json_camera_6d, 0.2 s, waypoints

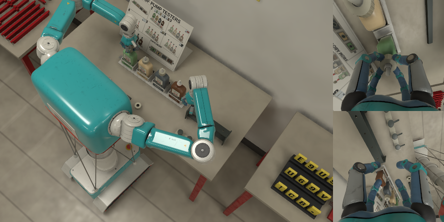R 124 -26 1692, -4 41 91, -97 -24 7, 50, tips 0 -32 123, 32 0 123, 0 32 123, -32 0 123. L -200 -343 1953, -5 42 90, -25 87 -42, 29, tips 0 20 122, 21 0 122, 0 -22 122, -21 0 122. Base. Camera 1796, 4 -42 -91
{"right": {"position": [0.124, -0.026, 1.692], "rotation": [-0.248, 0.879, -0.408, -0.968, -0.243, 0.066], "gripper": 0.050, "thumb": [0.000, -0.032, 0.123], "index": [0.032, 0.000, 0.123], "middle": [0.000, 0.032, 0.123], "ring": [-0.032, 0.000, 0.123]}, "left": {"position": [-0.200, -0.343, 1.953], "rotation": [0.968, 0.245, -0.060, -0.247, 0.871, -0.424], "gripper": 0.029, "thumb": [0.000, 0.020, 0.122], "index": [0.021, 0.000, 0.122], "middle": [0.000, -0.022, 0.122], "ring": [-0.021, 0.000, 0.122]}, "base": [0.000, 0.000, 0.000]}

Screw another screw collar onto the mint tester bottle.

{"right": {"position": [0.124, -0.026, 1.692], "rotation": [-0.248, 0.879, -0.408, -0.968, -0.243, 0.066], "gripper": 0.050, "thumb": [0.000, -0.032, 0.123], "index": [0.032, 0.000, 0.123], "middle": [0.000, 0.032, 0.123], "ring": [-0.033, 0.000, 0.123]}, "left": {"position": [-0.201, -0.343, 1.953], "rotation": [0.718, 0.647, -0.257, -0.694, 0.634, -0.342], "gripper": 0.014, "thumb": [0.000, 0.007, 0.116], "index": [0.001, 0.000, 0.112], "middle": [0.000, -0.004, 0.114], "ring": [-0.001, 0.000, 0.112]}, "base": [0.000, 0.000, 0.000]}
